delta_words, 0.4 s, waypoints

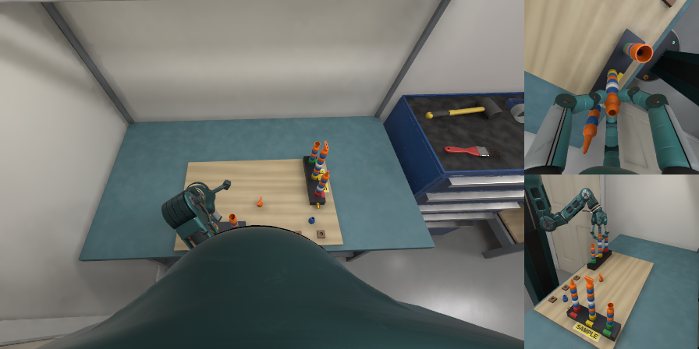R -179 679 254, -1 100 1, 5 1 -100, 18, tips 0 -16 150, 15 9 150, -15 9 150. Base. Camera 868, 0 86 52, 100 0 0

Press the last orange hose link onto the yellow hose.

R down 11 near 1 tipaway 0 close 4t500521488i474485481m526485481 B500500500
